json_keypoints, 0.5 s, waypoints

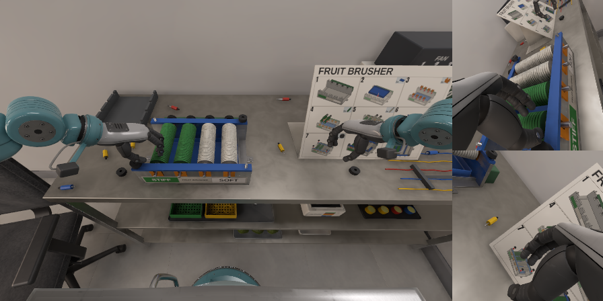R 464 -340 954, 1 0 -100, 96 29 0, 42, tips 15 18 124, 24 76 125, 6 75 125. L 428 209 976, 7 -10 -99, -57 81 -12, 30, tips 14 -28 123, 23 -72 126, 6 -73 125. Base. Head 0 52. Camera 143 -1 1358, 62 0 -78, 0 -100 0
{"right": {"points": [463.1, -339.6, 1073.8, 433.8, -348.8, 953.7, 493.5, -330.7, 954.0], "thumb": [15.0, 18.1, 124.2], "index": [23.9, 75.6, 125.3], "middle": [6.0, 75.4, 125.5]}, "left": {"points": [419.1, 220.6, 1095.3, 413.7, 228.9, 973.1, 442.1, 188.4, 979.3], "thumb": [14.4, -27.6, 123.2], "index": [23.4, -72.2, 125.6], "middle": [6.1, -72.6, 125.3]}, "base": [0.0, 0.0, 0.000], "head": [-0.002, 0.901]}

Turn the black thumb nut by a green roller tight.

{"right": {"points": [462.9, -340.0, 1074.2, 433.8, -349.2, 954.1, 493.3, -331.2, 954.3], "thumb": [15.1, 18.2, 124.2], "index": [23.9, 75.5, 125.3], "middle": [6.2, 76.0, 125.6]}, "left": {"points": [409.8, 249.6, 1093.2, 401.2, 262.3, 970.7, 434.6, 215.2, 977.2], "thumb": [18.1, -19.8, 124.6], "index": [23.4, -72.2, 125.5], "middle": [6.1, -73.0, 125.2]}, "base": [0.0, -0.4, 0.000]}
